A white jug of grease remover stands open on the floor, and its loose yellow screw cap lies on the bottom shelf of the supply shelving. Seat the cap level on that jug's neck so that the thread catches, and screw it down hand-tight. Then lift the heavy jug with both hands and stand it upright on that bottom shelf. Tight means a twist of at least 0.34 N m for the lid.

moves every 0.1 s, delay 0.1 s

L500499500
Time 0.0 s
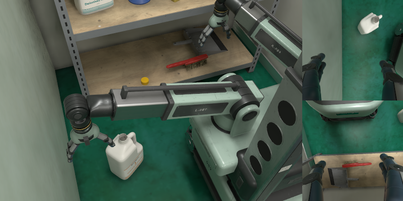C552 R577736528500600500405500468126t500425646i512574647m488574647e593682511 L448727373500600500595500532126t500575645i512426647m488426647e471673380

R500502500 L500501501
R500508500e500509500 L500508501e500509500
R501517501e500518500 L501517501e500518500
R501527501e500527500 L501526500e501527500
R501532501e501531500 L501531500e501531500
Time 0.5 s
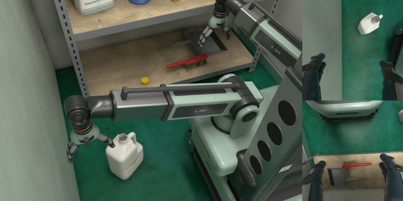C552 R577740528500600500405500468126t500425646i512574647m488574647e593686511 L448730373500600500595500532126t500575645i512426647m488426647e471677381

R500531500e500531500 L500530500e500531500
R500530500e500530500 L500529500e500530500
R500528500e500529500 L500528500e500529500
R500528500e500529500 L500528500e500529500
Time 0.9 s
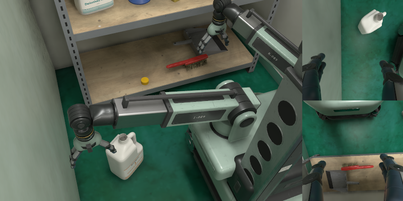C552 R577750528500600500405500468126t500425646i512574647m488574647e593696510 L448741373500600500595500532126t500575645i512426647m488426647e471687380

R500525500e500526500 L500524501e500526500
R500517500e500519500 L500516501e499518501
hold
hold
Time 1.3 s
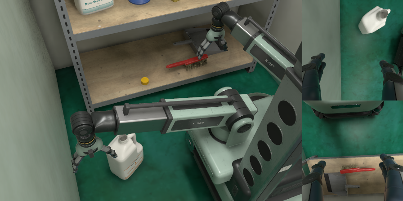C552 R576758528500600500405500468126t500425646i512574647m488574647e593703510 L448748373500600500595500532126t500575645i512426647m488426647e471694381

hold
hold
L503504510500498500500t500488500i500512500m500512500
L506509522500495500500
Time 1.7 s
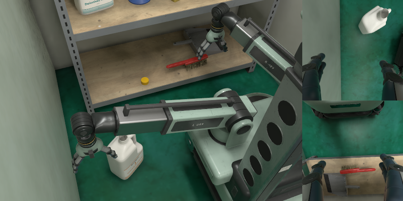C552 R576758528500600500405500468126t500425646i512574647m488574647e593703510 L448749374500600500595500533126t500573646i512428647m488428647e471694381

L510515539500491500500t500489500i500511500m500511500
L514520551500488500500t500493499i500510499m500510499
L516523560500485500500t500494500i500511500m500511500
L517525564500484500500t500494500i500511500m500511500
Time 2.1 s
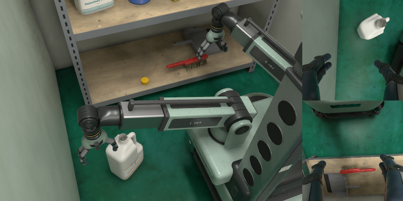C552 R576758528500600500405500468126t500425646i512574647m488574647e593703510 L452755388500600500590500543099t500560646i512444647m488444647e475700393

L517526565500484500500t500493500i500512500m500512500
L517526566500485500500t500493500i500505500m500505500
L517526566500485500500t500492500i500505500m500505500
L517525566501485500500t500492500i500503500m500503500
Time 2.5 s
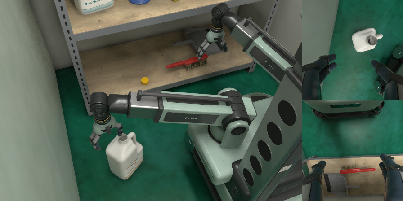C552 R576758528500600500405500468126t500425646i512574647m488574647e593703510 L457763409500600499581500558082t500552646i512453647m488453647e481707410

L517526565501484500500t500501500i500504500m500504500
L517525565501484500500t500491500i500512499m500512499
L517526565501484500500t500497500i500501500m500501500
L517525566500484500500i500501500m500501500
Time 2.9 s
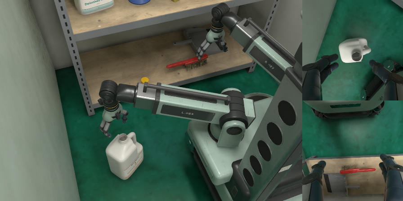C552 R576758528500600500405500468126t500425646i512574647m488574647e593703510 L462772430500600500570500572067t500545646i512461646m488461646e487714427

L517526566500485501500i500495500m500495500
L517526566500485501500
L517526565501485500500
L517526565501484500500
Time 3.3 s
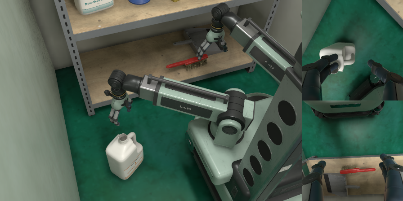C552 R576758528500600500405500468126t500425646i512574647m488574647e593703510 L468781451500600499556501583071t500545646i512457646m488457646e491721444

L517525565501484500500
L517525566501484500500
L518526566501484500500
L518526565501484500500
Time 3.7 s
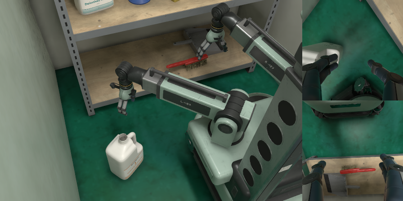C552 R576758528500600500405500468126t500425646i512574647m488574647e593703510 L473789472500600499541500591072t500545646i512457646m488457646e495728460

L517526565501484500500
L517525565501485500500
L517526566501485500500
L517526566500485500500
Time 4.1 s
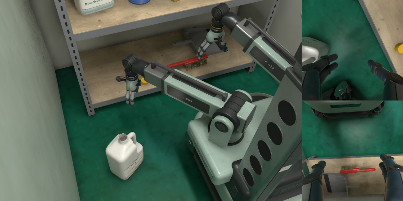C552 R576758528500600500405500468126t500425646i512574647m488574647e593703510 L478798493500600500524500597072t500545646i512457646m488457646e498735478

L517526566500484500500
L517526565500484500500
L517526565501484500500
L517526565501485500500
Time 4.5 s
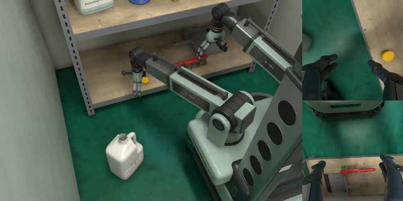C552 R576758528500600500405500468126t500425646i512574647m488574647e593703510 L484806514500600499507501600072t500545646i512457646m488457646e500742497

L517525565501485500500
L516524563501485501500
L515522556501486500500
L513519548501488500500
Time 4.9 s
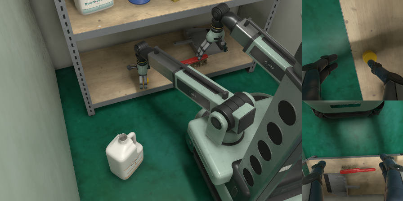C552 R576758528500600500405500468126t500425646i512574647m488574647e593703510 L489815535500600500490500600072t500545646i512457646m488457646e503749515

L510514537500491500500
L507510526500494500500
L504506515
hold
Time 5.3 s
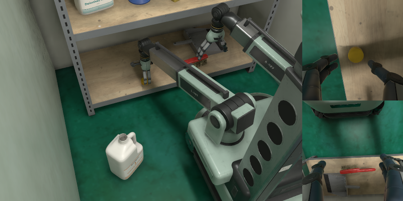C552 R576758528500600500405500468126t500425646i512574647m488574647e593703510 L492819545500600499482501598072t500545646i512457646m488457646e505753524

hold
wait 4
L499498500
hold
hold
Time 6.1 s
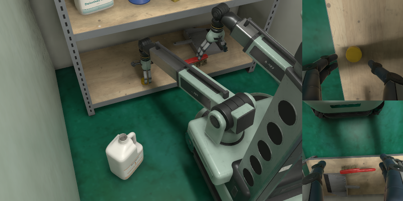C552 R576758528500600500405500468126t500425646i512574647m488574647e593703510 L492819545500600500482500598072t500545646i512457646m488457646e505753525

L496503501t500496499i500505500m500505500
L492508501501500501500
L492515501t500495499i500505500m500505500
L495519501t500499500i500501500m500501500
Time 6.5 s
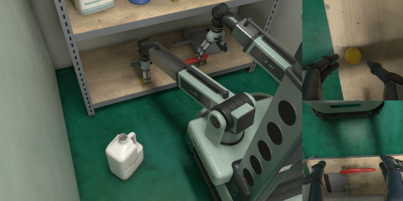C552 R576758528500600500405500468126t500425646i512574647m488574647e593703510 L490821545500600500482500598064t500542645i512461646m488461646e504755525

L498517501500500500500t500492500i500506500m500506500
L499513500t500497500i500502500m500502500
L500507500t500492500i500506500m500506500
Lt500501500i500499500m500499500
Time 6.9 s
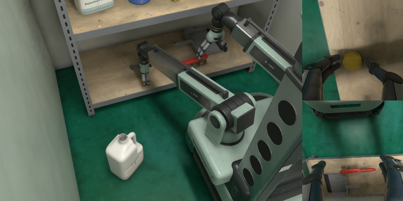C552 R576758528500600500405500468126t500425646i512574647m488574647e593703510 L489826546500600500482500598055t500536645i512464646m488464646e503759525

hold
hold
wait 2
L501499500t500490500i500510500m500510500
L502499500t500493500i500506500m500506500
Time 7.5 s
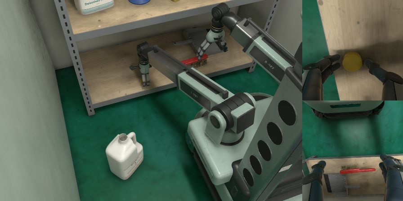C552 R576758528500600500405500468126t500425646i512574647m488574647e593703510 L489827546500600500482500598057t500538645i512463646m488463646e503759525

Lt500497500i500504500m500504500
Lt500496500i500505500m500505500
Lt500490498i500508499m500508499
Lt500496500i500504500m500504500
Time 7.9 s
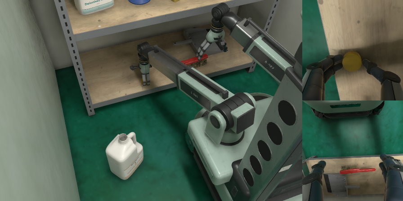C552 R576758528500600500405500468126t500425646i512574647m488574647e593703510 L490827546500600500482500598043t500531645i512470646m488470646e503759525

Lt500491498i500506499m500506499
Lt500482494i500514496m500514496
Lt500477492i500517495m500517495
Lt500481494i500515496m500516496
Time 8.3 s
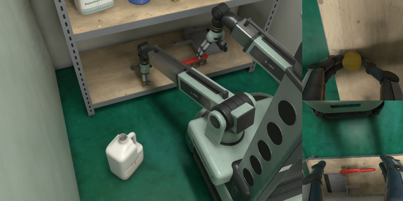C552 R576758528500600500405500468126t500425646i512574647m488574647e593703510 L490827546500600500482500598039t500528645i512472646m488472646e503759525

Li500516496
Lt500483495i500515496m500515496
Lt500484496i500514497m500514497
Lt500485496i500513497m500513497
Li500512497m500512497
Lt500485496
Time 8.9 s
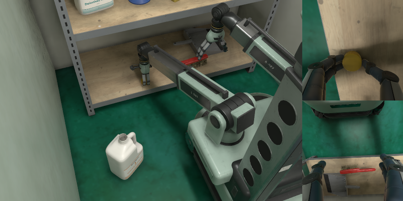C552 R576758528500600500405500468126t500425646i512574647m488574647e593703510 L490827546500600500482500598039t500529645i512472646m488472646e503759525

L499497495500498500500t500486497i500511498m500511498
L498493486500496500500
L495486471500492500500i500510498m500510498
L493479456500489500500t500487497
L491474445500486500500t500489497i500509498m500509498
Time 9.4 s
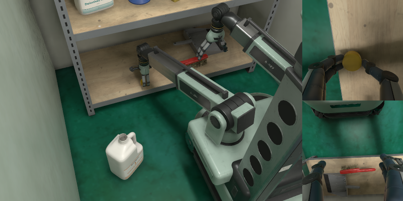C552 R576758528500600500405500468126t500425646i512574647m488574647e593703510 L489823538500600500475500597040t500529645i512472647m488472647e503756518

L490472439500484500500t500490497
L490471437500484500500i500508498m500508498
L489471436500484500500
L489470436499484500500
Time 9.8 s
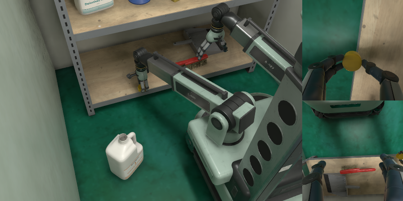C552 R577758528500600500405500468126t500425646i512574647m488574647e593703511 L485814519500600501458499591040t500529645i512472647m488472647e502748499

L489471436499483500500
L490470436499483500500
L490471435499483500500
L490471436499484500500
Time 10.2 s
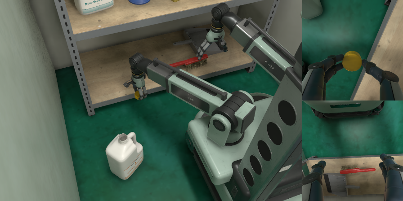C552 R576758528500600500405500468126t500425646i512574647m488574647e593703510 L482805498499600501442499582040t500529645i512472647m488472647e501741481

L489471436499484500500
L489471436500484500500
L489470436500484500500
L490470436499483500500
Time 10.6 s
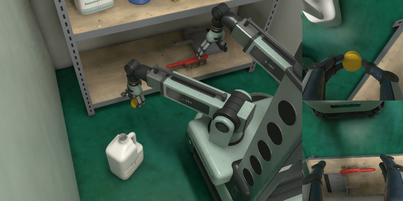C552 R576758528500600500405500468126t500425646i512574647m488574647e593703510 L478796477499600501428499570040t500529645i512472647m488472647e499733463

L490471436499483499500
L490471436499483499500
L489471435499484500500
L490471436499484500500
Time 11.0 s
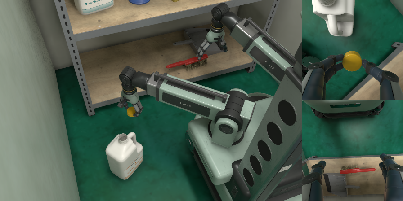C552 R576758528500600500405500468126t500425646i512574647m488574647e593703511 L475787456500600501417500555040t500529645i512472647m488472647e498726447

L490471437499484500500
L491473442499485500500
L492476449499487500500
L493481459499490500500
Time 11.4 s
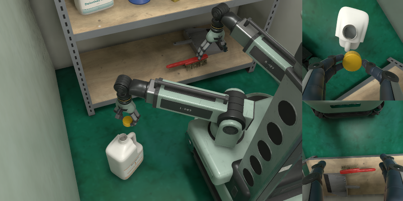C552 R576758528500600500405500468126t500425646i512574647m488574647e593703510 L472778437500600500409500540040t500529645i512472647m488472647e496719432

L495486470499492500500
L497491481
L499495490500497500500
hold
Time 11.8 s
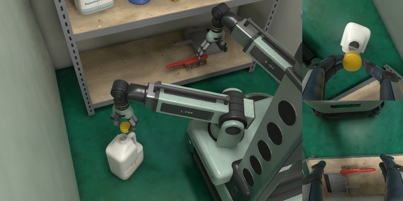C552 R576758528500600500405500468126t500425646i512574647m488574647e593703510 L470774429500600500406500534040t500529645i512472647m488472647e495717426

hold
hold
L500499501
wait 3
L496505495
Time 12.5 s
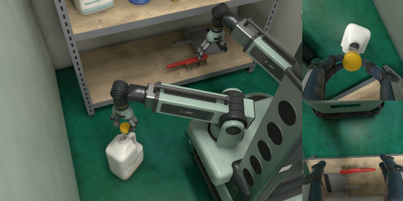C552 R576758528500600500405500468126t500425646i512574647m488574647e593703510 L470774429500600500406500533040t500529645i512472647m488472647e495716425

L493511491
L491518488
L491521488
L494519491
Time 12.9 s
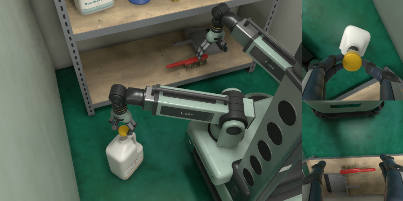C552 R576758528500600500405500468126t500425646i512574647m488574647e593703510 L468779426500600500406500533040t500529645i512472647m488472647e492720423

L496514495
L499508498
hold
hold
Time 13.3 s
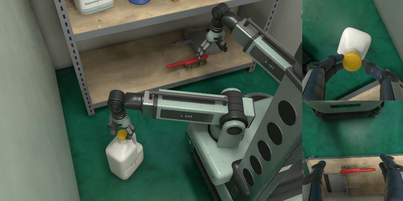C552 R576758528500600500405500468126t500425646i512574647m488574647e593703510 L467783425500600500406500533040t500529645i512472647m488472647e492723422

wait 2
L500500501
L500502501
L500504501
L501506500
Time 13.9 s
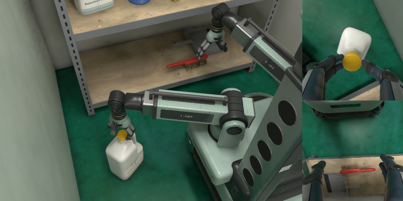C552 R576758528500600500405500468126t500425646i512574647m488574647e593703510 L467784425500600500406500533040t500529645i512472647m488472647e492724422

L501506500
L500506500
L500506500
L500506500
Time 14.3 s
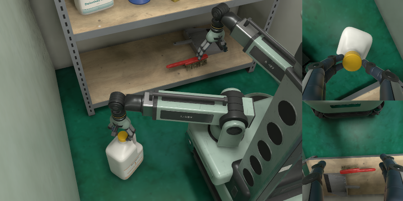C552 R576758528500600500405500468126t500425646i512574647m488574647e593703510 L467786425500600500406500533040t500529645i512472646m488472647e492726422

L500506500
L500506500
L500507500
L500507500
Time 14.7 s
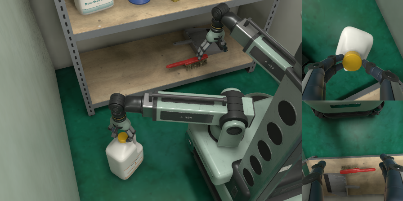C552 R576758528500600500405500468126t500425646i512574647m488574647e593703510 L467789425500600500406500533040t500529645i512472646m488472646e492727422

L500499500
Lt500488497i500510498m500509498
hold
hold
hold
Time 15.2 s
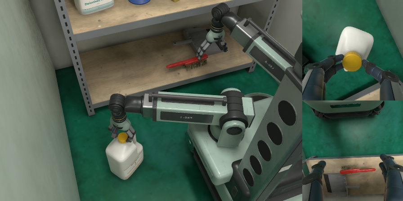C552 R576758528500600500405500468126t500425646i512574647m488574647e593703510 L467789425500600500406500533040t500529645i512472646m488472646e492727422

hold
Lm500510498
L500500501500511500500t500479493i500517496m500517496
L500501501500527500500t500471489i500523493m500523493
L500503501500545500500
L500504501500558500500t500471488i500524492m500523492
L500503501500565501500
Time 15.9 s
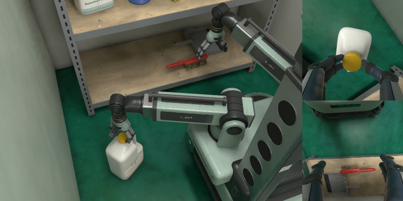C552 R576758528500600500405500468126t500425646i512574647m488574647e593703510 L467789425500600500420500560038t500528645i512472646m488472646e492728422

L500503502500569501500
L499502502500570501500
L499502502500571500500
L499503502500571500500
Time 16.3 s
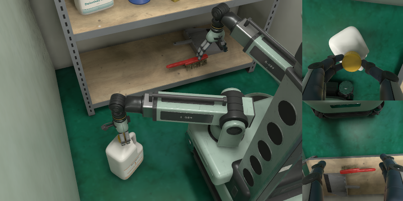C552 R577758528500600500405500468126t500425646i512574647m488574647e593703510 L467789425500600500482500598038t500527644i512472646m488472646e492728423

L499503502500571500500
L500502502500571500500
L500502502500571500500
L500502502501571500500
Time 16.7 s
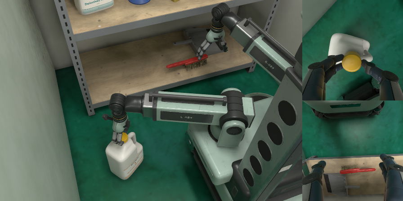C552 R577758528500600500405500468126t500425646i512574647m488574647e593703510 L467789425500600499557501582038t500527644i512472646m488472646e492728423

L500502502501571500500
L500502502501571500500
L500503502500572500500
L501503502500572500500
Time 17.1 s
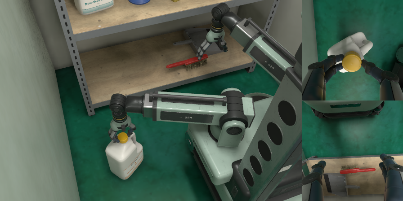C552 R577758528500600500405500468126t500425646i512574647m488574647e593703510 L467789425499600500598501519038t500527645i512472646m488472646e492728422

L501502502500571499500
L501502502500571499500
L501502502500571499500
L501503502500571500500
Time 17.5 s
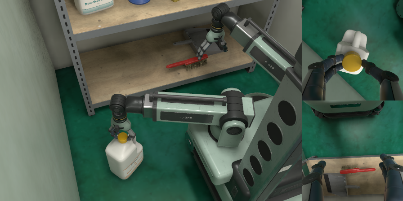C552 R576758528500600500405500468126t500425646i512574647m488574647e593703510 L467789424500600500583500444038t500527645i512473646m488472646e492728422

L502502502500568500500
L502502502500563500500
L502503502500556499500
L502503502500550499500
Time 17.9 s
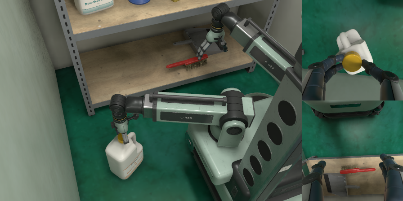C552 R577758528500600500405500468126t500425646i512574647m488574647e593703510 L467789424499600500524500403038t500528645i512473646m488473646e492728422

L502503502500542499500
L502502501500535499500
L502502501500530500500
L502503500499528500500
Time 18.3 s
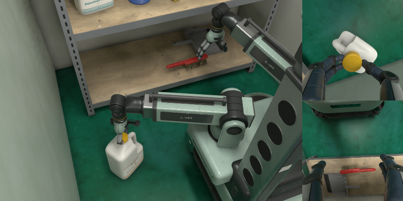C552 R577758528500600500405500468126t500425646i512574647m488574647e593703510 L467790425500600500479500402038t500528645i512473646m488473646e492728422

L502503500499524500500
L500499500500497500500
hold
hold
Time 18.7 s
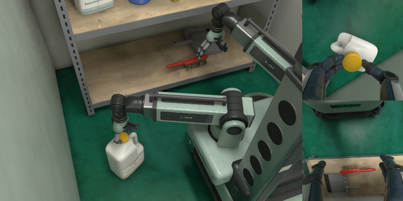C552 R577758528500600500405500468126t500425646i512574647m488574647e593703510 L467790425500600500465500406038t500528645i512473646m488473646e492728422

hold
hold
L499498500t500478492i500518495m500518495
L500497500t500492498i500506499m500506499
